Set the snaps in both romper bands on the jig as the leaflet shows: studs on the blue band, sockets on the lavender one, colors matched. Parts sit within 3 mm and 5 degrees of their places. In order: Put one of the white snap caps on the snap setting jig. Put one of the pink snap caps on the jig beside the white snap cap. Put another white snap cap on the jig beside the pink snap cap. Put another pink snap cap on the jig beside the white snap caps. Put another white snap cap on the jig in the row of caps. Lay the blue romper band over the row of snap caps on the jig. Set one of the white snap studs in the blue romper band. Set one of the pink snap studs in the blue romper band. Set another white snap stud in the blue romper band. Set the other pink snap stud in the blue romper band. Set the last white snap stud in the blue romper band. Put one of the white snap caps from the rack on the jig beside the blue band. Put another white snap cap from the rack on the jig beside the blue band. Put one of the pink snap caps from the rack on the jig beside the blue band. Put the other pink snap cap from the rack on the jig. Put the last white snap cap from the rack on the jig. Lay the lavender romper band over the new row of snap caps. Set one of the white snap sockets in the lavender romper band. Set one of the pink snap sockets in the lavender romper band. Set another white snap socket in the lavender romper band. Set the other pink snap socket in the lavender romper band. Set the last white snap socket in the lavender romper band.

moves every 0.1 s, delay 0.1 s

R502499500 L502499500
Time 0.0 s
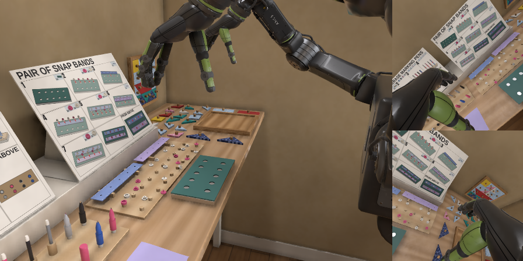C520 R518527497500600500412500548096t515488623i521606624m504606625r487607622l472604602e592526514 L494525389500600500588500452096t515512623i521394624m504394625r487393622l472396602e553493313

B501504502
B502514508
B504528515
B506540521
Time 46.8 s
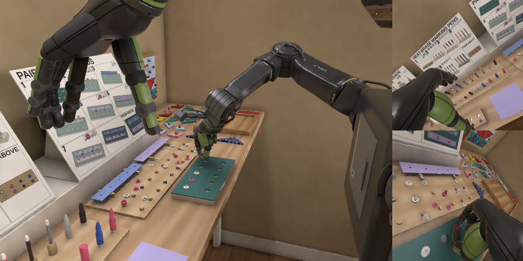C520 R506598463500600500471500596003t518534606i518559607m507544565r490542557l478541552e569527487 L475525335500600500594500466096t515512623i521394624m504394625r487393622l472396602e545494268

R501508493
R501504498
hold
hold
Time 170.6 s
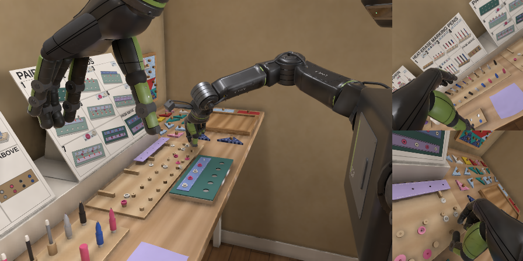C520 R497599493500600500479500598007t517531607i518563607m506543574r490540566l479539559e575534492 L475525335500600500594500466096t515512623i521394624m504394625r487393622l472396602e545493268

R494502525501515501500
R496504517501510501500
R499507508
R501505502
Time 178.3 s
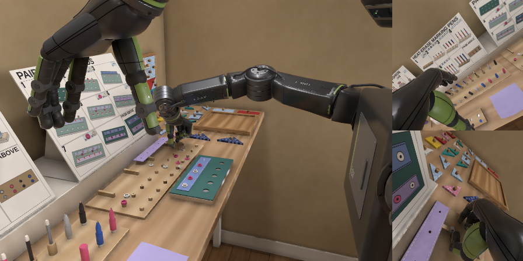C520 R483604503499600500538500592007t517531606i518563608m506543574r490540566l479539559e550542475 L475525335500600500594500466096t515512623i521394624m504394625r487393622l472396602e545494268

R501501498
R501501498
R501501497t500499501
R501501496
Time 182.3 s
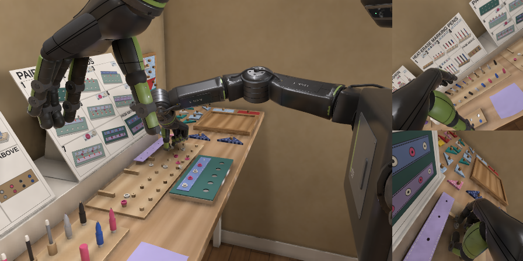C520 R480604496500600500538500592008t518530607i518563608m506543574r490540566l479539559e547543472 L475525335500600500594500466096t515512623i521394624m504394625r487393622l472396602e545494268

R499499495
R500499495
R500499495
R500498494
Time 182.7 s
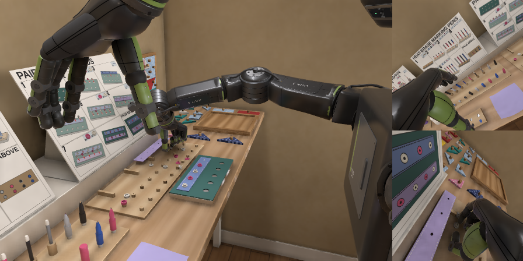C520 R479604494500600500538500592008t518530607i518563608m506543574r490540566l479539559e546543471 L475525335500600500594500466096t515512623i521394624m504394625r487393622l472396602e545494268

R500498494
R501499496
hold
hold
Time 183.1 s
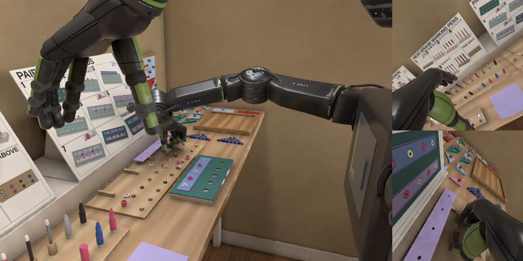C520 R479604492500600500538500592008t518530607i518563608m506543574r490540566l479539559e545543470 L475525335500600500594500466096t515512623i521394624m504394625r487393622l472396602e545494268

hold
R501499501500501500500
R500499502500503500500
R500500503500505500500
R500500504500507500500
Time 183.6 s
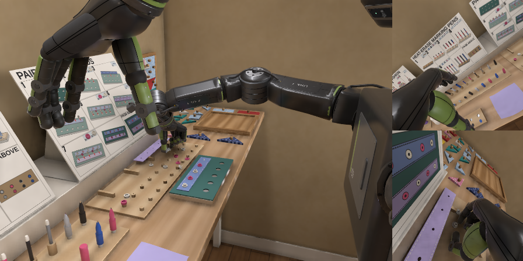C520 R479604492500600500540500592008t518530607i518563608m506543574r490540566l479539559e545543469 L475525335500600500594500466096t515512623i521394624m504394625r487393622l472396602e545494268

R500500505500507500500
R501500504500507500500
R502500503500505500500
R501499501500503500500
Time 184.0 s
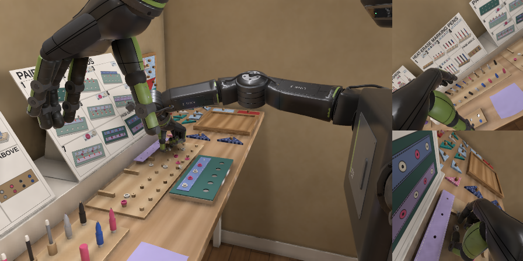C520 R479605494500600500550500587008t518530607i518563608m506543574r490540566l479539559e542545466 L475525335500600500594500466096t515512623i521394624m504394625r487393622l472396602e545494268

hold
hold
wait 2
R502500501
hold
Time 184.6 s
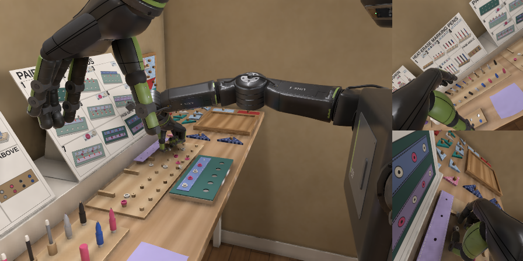C520 R478605494500600500552500586008t518530607i518563608m506543574r490540566l479539559e541546464 L475525335500600500594500466096t515512623i521394624m504394625r487393622l472396602e545494268

R501501500
hold
hold
R501500500
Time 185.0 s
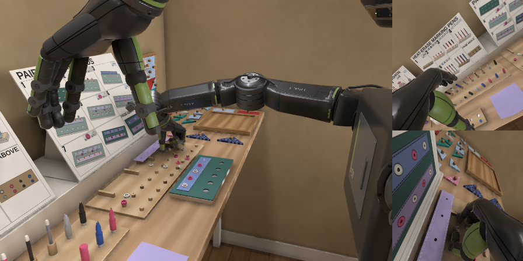C520 R478605494500600500552500585008t518530607i518563608m506543574r490540566l479539559e541546465 L475525335500600500594500466096t515512623i521394624m504394625r487393622l472396602e545494268

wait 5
R501500500
hold
Ri499500500
hold
hold
Rt499505500i500495501
R502500500
hold
Rt500502500i500495500
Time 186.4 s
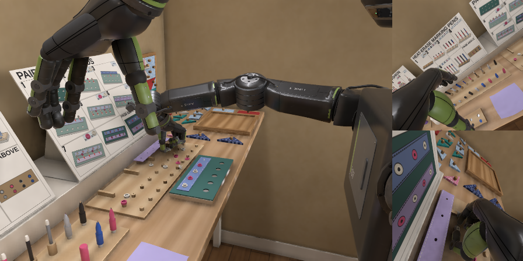C520 R479605494500600500552500585003t517534606i518560608m506543574r490540566l479539559e541546465 L475525335500600500594500466096t515512623i521394624m504394625r487393622l472396602e545494268

R501501499t500497500i500499500
R501501499t501500498i501497498m500500498r500500498l500500499
Rm500500497r500500497l500500497
R501500500t501503499i501497499m500500497l501500497
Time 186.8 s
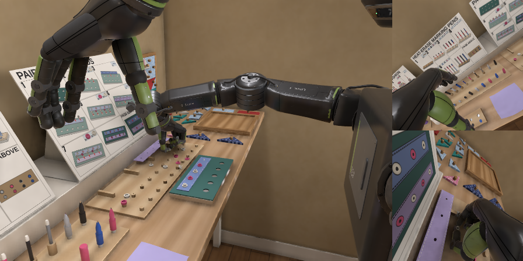C520 R479606494500600500552500585002t517533606i518558607m506543574r490540566l479539559e541546465 L475525335500600500594500466096t515512623i521394624m504394625r487393622l472396602e545494268

R501499500m500500497r500500497
Rt500502499m500500497r500500497l501501498
Rt500503499m500500497
Ri500496499m500500497r500501498l500501498
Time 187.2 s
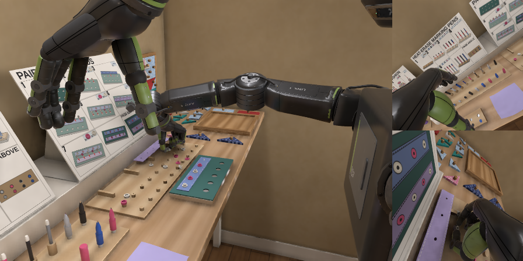C520 R479606494500600500552500586002t518534606i519557608m507543570r490540562l479539556e541546465 L475525335500600500594500466096t515512623i521394624m504394625r487393622l472396602e545494268

hold
R501498500
R501495500m500501499r500501498
R501491501
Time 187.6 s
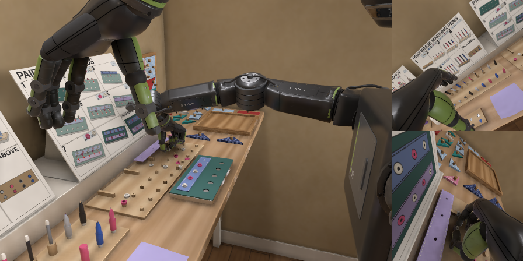C520 R479605494500600500552500586002t518534607i519557608m507543567r490541560l479540554e541546465 L475525335500600500594500466096t515512623i521394624m504394625r487393622l472396602e545494268

R501489501
R502488500
R504486499500498500500
R507484497500495500500
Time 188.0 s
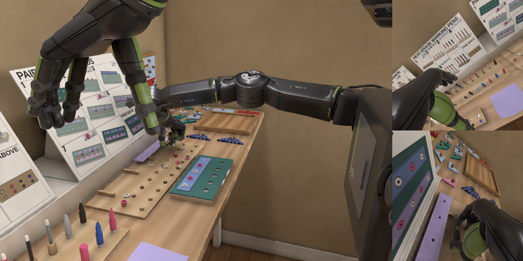C520 R478601494500600500552500586002t518533607i518557608m507544566r490542559l479540554e541544465 L475525335500600500594500466096t515512623i521394624m504394625r487393622l472396602e545494268

R511481492500492500500
R515484488500488500500
R518491487499486500500
R520497486499485500500
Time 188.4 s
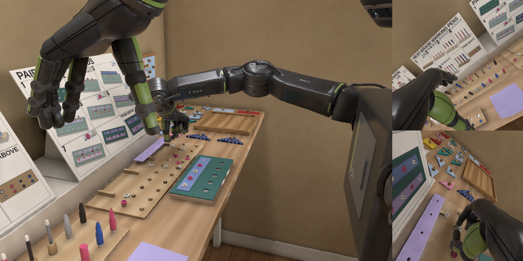C520 R482595491500600501541499591002t518533607i518557608m507544566r490542559l479540554e548537473 L475525335500600500594500466096t515512623i521394624m504394625r487393622l472396602e545494268

R519499484500484500500
R519500483500484500500
R520499482499484499500
R520498483499484499500
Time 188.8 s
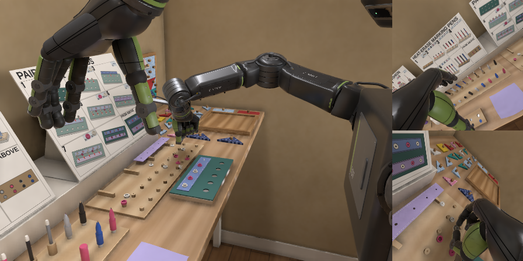C520 R490594484500600501518500598002t518533607i518557608m507544566r490542559l479540554e558533481 L475525335500600500594500466096t515512623i521394624m504394625r487393622l472396602e545494268

R520498483499484500500
R520499484500484500500
R520499484500484500500
R519500484500484500500
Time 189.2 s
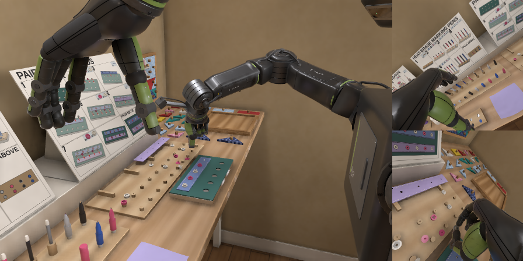C520 R499594477500600500494500600002t518533607i518557608m507544566r490542559l479540554e567531487 L475525335500600500594500466096t515512623i521394624m504394625r487393622l472396602e545494268

R519502485499484500500
R516503488499486500500
R511503492500491500500
R506502495500495500500
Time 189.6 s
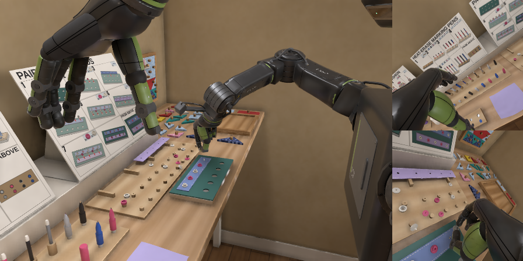C520 R506595470500600500471500596002t518533607i518557608m507544566r490542559l479540554e574532491 L475525335500600500594500466096t515512623i521394624m504394625r487393622l472396602e545493268

R503501498
hold
hold
hold
R501501500
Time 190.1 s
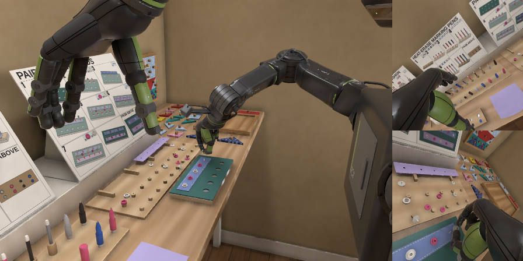C520 R508596469500600500467500594002t518533607i518557608m507544566r490542559l479540554e576532492 L475525335500600500594500466096t515512623i521394624m504394625r487393622l472396602e545493268

R501503500
R502504500
R502505500
R502505500
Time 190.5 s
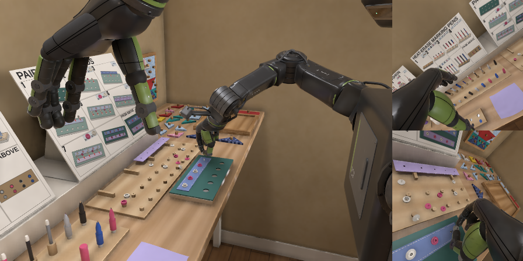C520 R508598469500600500467500594002t518533607i518557608m507544566r490542559l479540554e575533492 L475525335500600500594500466096t515512623i521394624m504394625r487393622l472396602e545493268

R501505500
R501504500
R501504500
R501503499
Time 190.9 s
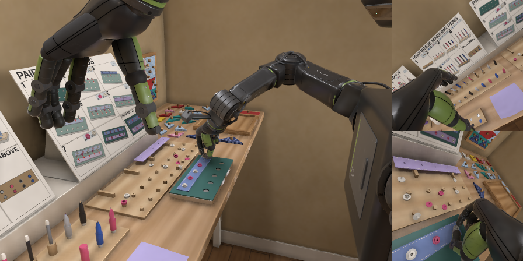C520 R508600469500600500467500594002t518533607i518557608m507544566r490542559l479540554e575534492 L475525335500600500594500466096t515512623i521394624m504394625r487393622l472396602e545493268

hold
R501500500
hold
hold
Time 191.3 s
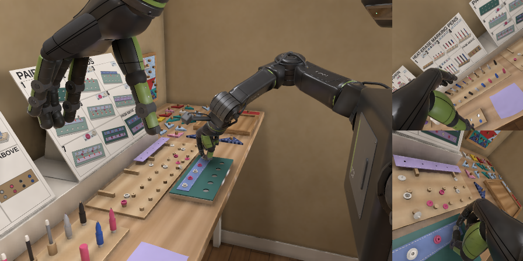C520 R508601469500600500467500594002t518533607i518557608m507544566r490542559l479540554e575534492 L475525335500600500594500466096t515512623i521394624m504394625r487393622l472396602e545493268

hold
R502500500
Rt499503499i501496498
hold
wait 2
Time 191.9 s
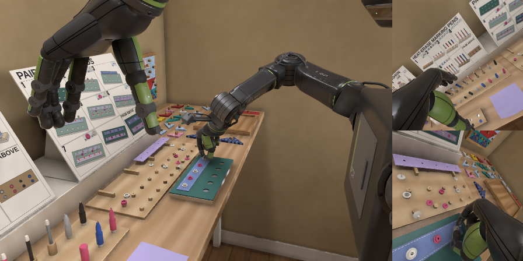C520 R509601469500600500467500594002t517533607i519557608m507544566r490542559l479540554e575535492 L475525335500600500594500466096t515512623i521394624m504394625r487393622l472396602e545493268

hold
R501498499
hold
hold
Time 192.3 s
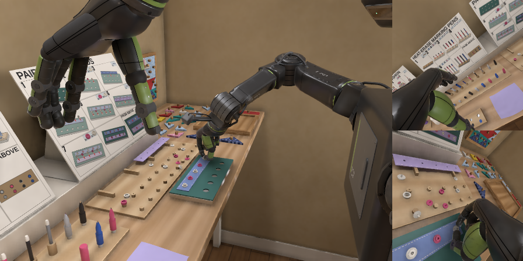C520 R509601469500600500467500594002t517533607i519557608m507544566r490542559l479540554e575535492 L475525335500600500594500466096t515512623i521394624m504394625r487393622l472396602e545493268

hold
R500499500
hold
R500500500
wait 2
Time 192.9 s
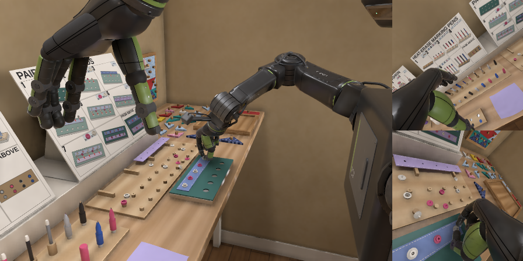C520 R508601469500600500467500594002t517533607i519557608m507544566r490542559l479540554e575535492 L475525335500600500594500466096t515512623i521394624m504394625r487393622l472396602e545493268

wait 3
R501500500
R501501500
R501502500
R501502500
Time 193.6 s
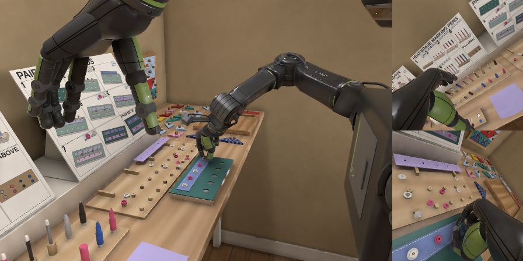C520 R508602469500600500467500594002t517533607i519557608m507544566r490542559l479540554e575535492 L475525335500600500594500466096t515512623i521394624m504394625r487393622l472396602e545493268

R501501500
R501501500
hold
hold
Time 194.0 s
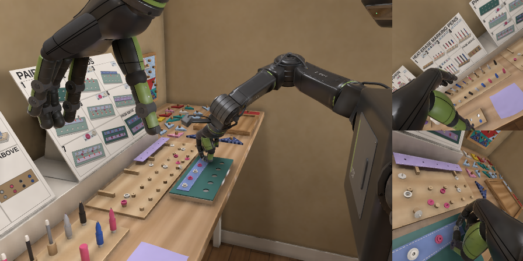C520 R508603469500600500467500594002t517533607i519557608m507544566r490542558l479540554e575535492 L475525335500600500594500466096t515512623i521394624m504394625r487393622l472396602e545493268

Rt501502499i500498498
R501499500t500501500i500499500
R501497500t500499500i500501500
R501496500t500496501i500503500
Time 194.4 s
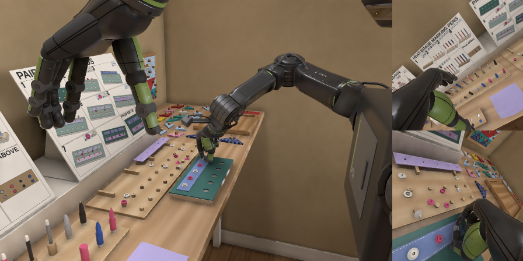C520 R508602469500600500467500594002t517533607i519557608m507544566r490542558l479540554e575535492 L475525335500600500594500466096t515512623i521394624m504394625r487393622l472396602e545493268

R501495500t500496500i500504500
R502495499t500499500i499505500m500499503r500499503l500499502
R501496499501500499500i499503500m500499505r500499505l500499504
Rm500500506r500499506l500499504
